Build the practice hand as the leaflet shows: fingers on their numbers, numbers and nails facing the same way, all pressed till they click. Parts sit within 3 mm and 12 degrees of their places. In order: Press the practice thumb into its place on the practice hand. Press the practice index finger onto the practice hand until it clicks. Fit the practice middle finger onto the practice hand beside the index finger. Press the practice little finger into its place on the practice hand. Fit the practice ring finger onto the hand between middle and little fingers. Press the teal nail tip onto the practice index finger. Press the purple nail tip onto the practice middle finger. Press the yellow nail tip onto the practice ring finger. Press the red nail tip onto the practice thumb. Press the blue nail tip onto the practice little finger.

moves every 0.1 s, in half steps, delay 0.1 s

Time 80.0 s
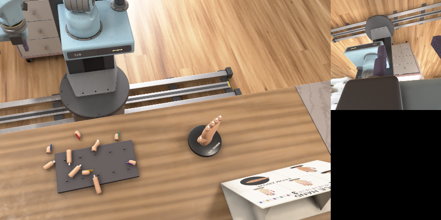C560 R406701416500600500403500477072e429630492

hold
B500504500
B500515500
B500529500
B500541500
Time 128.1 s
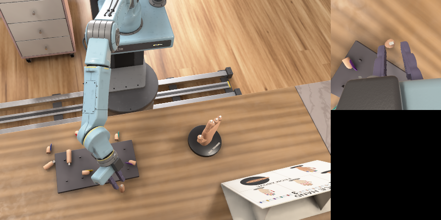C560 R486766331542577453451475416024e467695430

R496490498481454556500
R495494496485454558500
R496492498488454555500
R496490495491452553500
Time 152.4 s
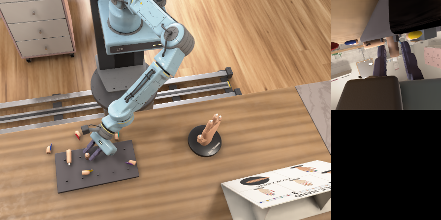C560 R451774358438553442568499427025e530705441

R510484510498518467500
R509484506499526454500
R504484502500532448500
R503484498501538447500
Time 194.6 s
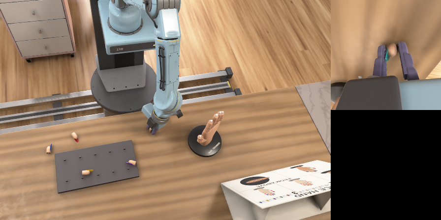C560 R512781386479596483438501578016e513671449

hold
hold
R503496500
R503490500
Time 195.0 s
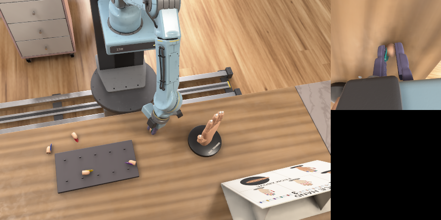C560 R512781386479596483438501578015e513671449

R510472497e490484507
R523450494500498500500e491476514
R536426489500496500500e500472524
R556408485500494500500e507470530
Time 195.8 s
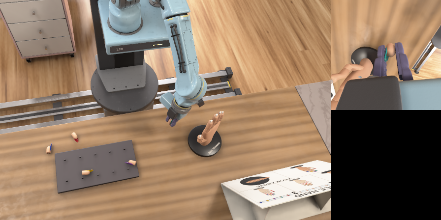C560 R530750381481596481433501575015e514662457

R575398478498492501500
R577402477500492500500
R577416477500494500500
R571438479498496501500
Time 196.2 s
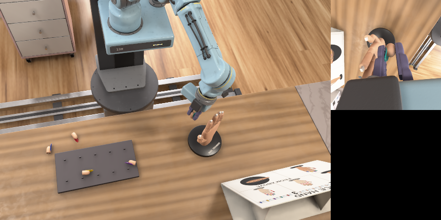C560 R547728376481596480429501571015e519663459

R554468483498496501500
R535492490
R518502494
hold
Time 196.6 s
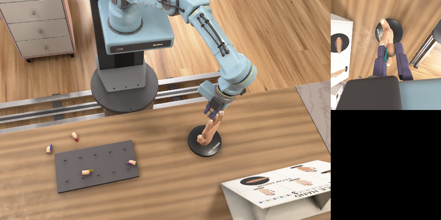C560 R558721374481596479428501569015e526672455

hold
hold
hold
R487500502
R470504507
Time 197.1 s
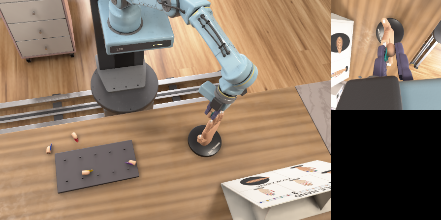C560 R558721373481596479428501569015e527673455

R451520513
R435540519501502502500
R428564523
R425582522503502500500
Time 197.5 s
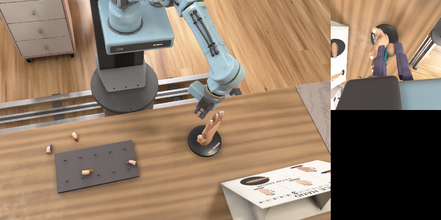C560 R548726376481596479428501570015e521665459

R425594519503504500500
R428598520
R432602519500502500500
R432602519500502500500e479512478
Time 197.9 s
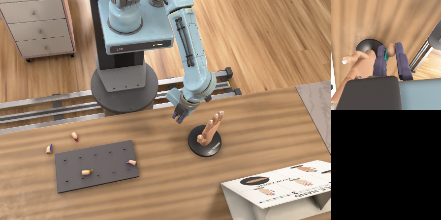C560 R532746380480596481430500571015e515661459

R435604519501504502500e483520473
R440598519
R452586515
R463568510500502500500
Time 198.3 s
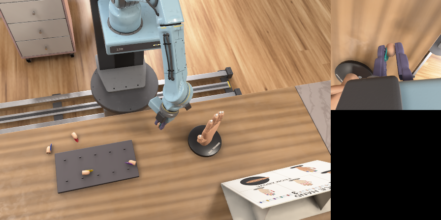C560 R518768385479596481431499573015e512665453

R479546505
R492526503
R498508501
hold
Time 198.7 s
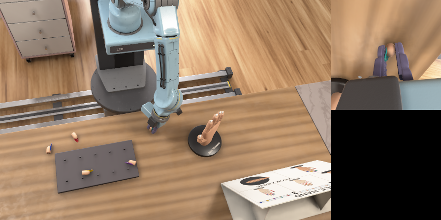C560 R512779386479596482432499573015e512669450

hold
R500500500
hold
R500504500503500500500
R500506500
R500508500
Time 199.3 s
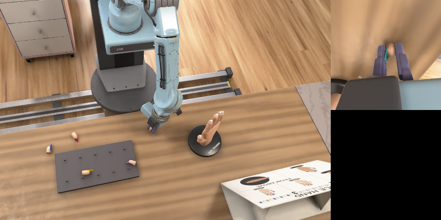C560 R512780386479596482432498573015e512670449

R500508500
R500510500
R500510500
R500500500
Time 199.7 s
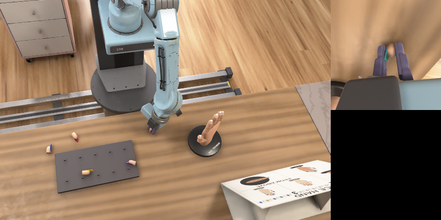C560 R512781386479596483432498573015e512671449

hold
hold
hold
hold
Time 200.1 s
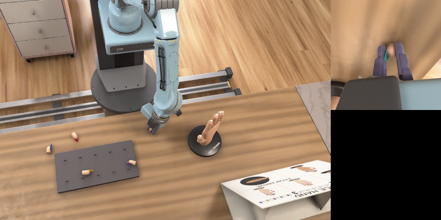C560 R512781386479596483432498573015e512671449

hold
R500500500500500500510
R500500500500500500509
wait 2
R502500499
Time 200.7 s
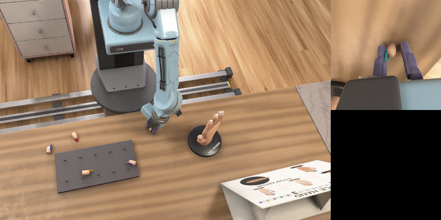C560 R512781386479596483432498573024e512671449

R502500496
R504496495
R502488496
R502474499
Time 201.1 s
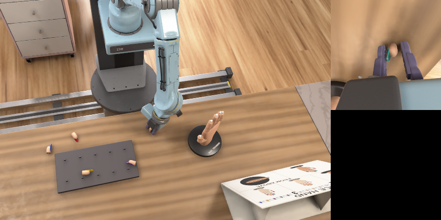C560 R513781385479596483432498573024e512671448

R500456500
R498448501
R498458501499498498500
R498478501498498497500
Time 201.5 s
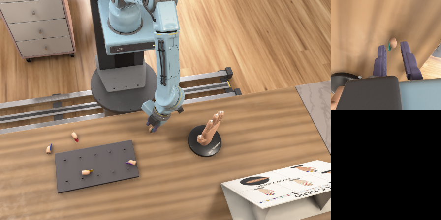C560 R513772385479596483432498573024e511666452

R498496501
R500506500499500498500
R501508502
hold
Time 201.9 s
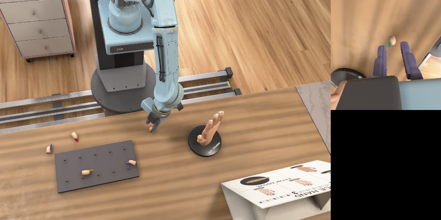C560 R513770385481596481431500573024e509664453

R500500500
hold
R500502500
R500508500
R502516499500502500500
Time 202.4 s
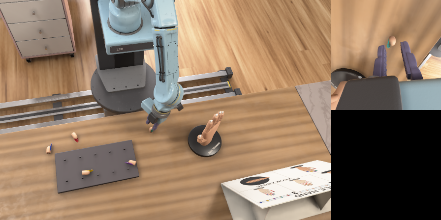C560 R513771386481596481431500573024e509664453

R502528499
R503538500
R500536500
R498528501
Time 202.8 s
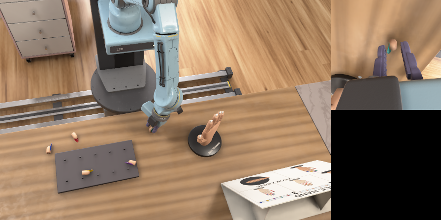C560 R513777385481596481432500573024e511668451

R498516501
R500510503
hold
hold
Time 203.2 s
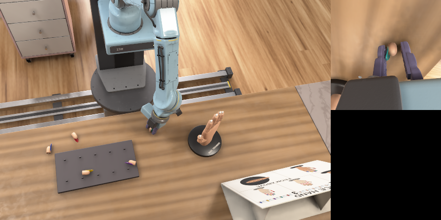C560 R513781386481596481432500573024e512670449

hold
R500500500500500500476
hold
hold
hold
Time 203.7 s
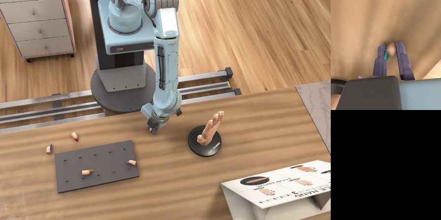C560 R513781386481596481432500573016e512670449

hold
hold
R502496499
R502490499
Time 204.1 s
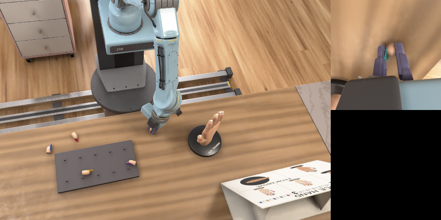C560 R513781386481596481432500573015e512670449

R506476498
R518456494
R537432490
R554412486500498500500
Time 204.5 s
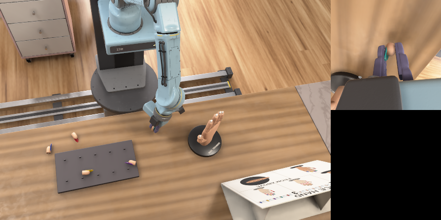C560 R515774385481596481432500573015e512668451

R564398483500496500500
R568396481
R571394479498498501500
R574394479498496501500e514496512
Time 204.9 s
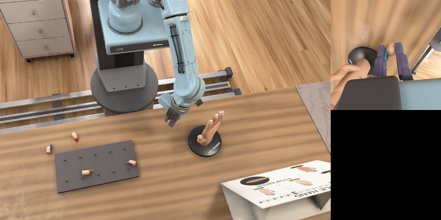C560 R530751381481596481430501572015e514662457

R574398479
R577400477500498500500
R578414478500496500500
R572436477
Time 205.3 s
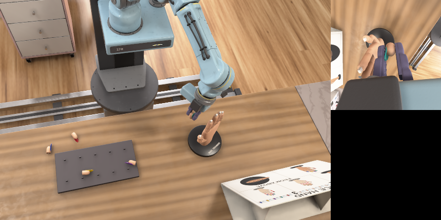C560 R547729377481596480429501570015e519663459

R560462481
R541486488
R520500493
R505502496500498500500
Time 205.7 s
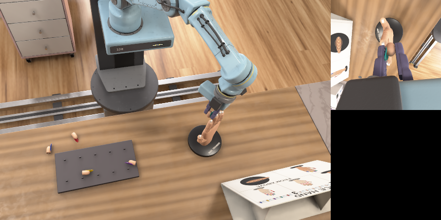C560 R558721374481596480428501569015e526673455

hold
R500500500
hold
R496502501
R481504504
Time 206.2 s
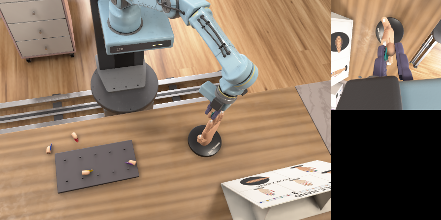C560 R558721373482596480427500569015e527674454

R463510510500502500500
R441526518
R423544523
R414562525501502502500
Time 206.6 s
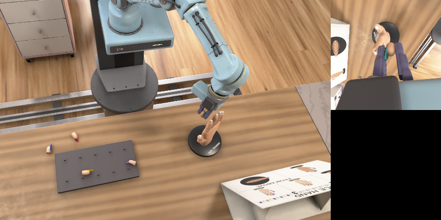C560 R550725375481596480428501569015e522666458

R413578523501504502500
R418588522
R420596523501504502500
R431598520
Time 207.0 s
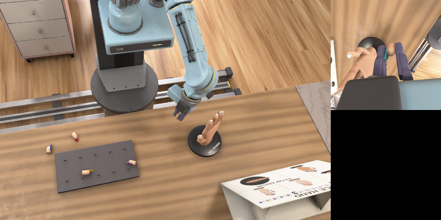C560 R532741381480596480429500571015e514659460

R438602517
R444602515502502499500
R453602514502504499500
R470586509
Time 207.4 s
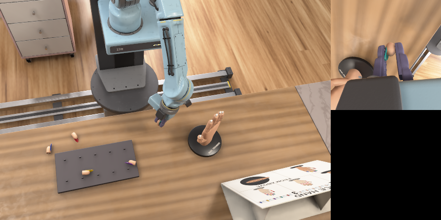C560 R517764385480596482431499572015e511662455

R480566507
R490538503
R497520502
R500506500
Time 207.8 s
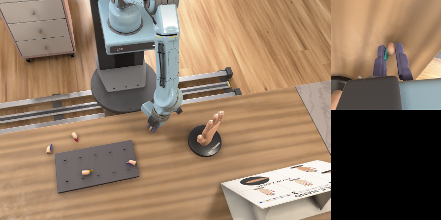C560 R512778386480596482432499573015e512669450

R500502500501500502500
hold
hold
hold
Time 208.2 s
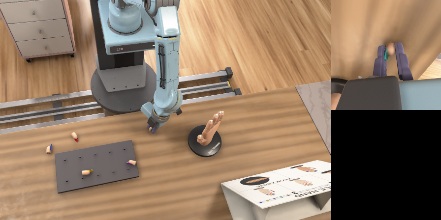C560 R512779386479596482432498573015e512670450

R500504500
R500506500
R500508500
R500508500
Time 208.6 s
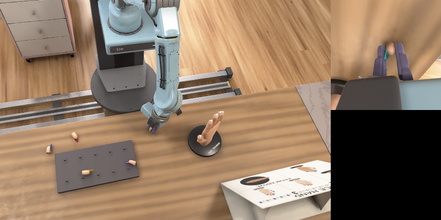C560 R512780386479596482432498573015e513670450

R500510500502500499500
R500510500
R500500500500500500500
hold
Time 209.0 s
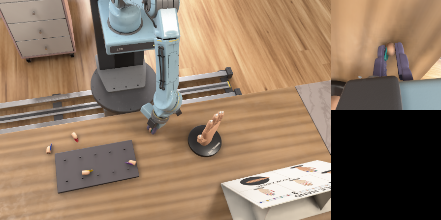C560 R512781386479596483432498573015e513671449

hold
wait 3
R500500500500500500510
R500500500500500500509
hold
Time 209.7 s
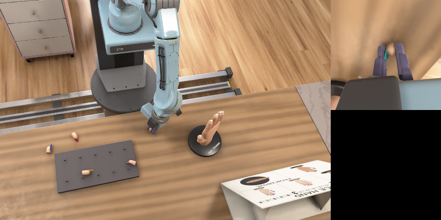C560 R512781386479596483432498573016e513671449

hold
R502500499
R504500495
R504496495
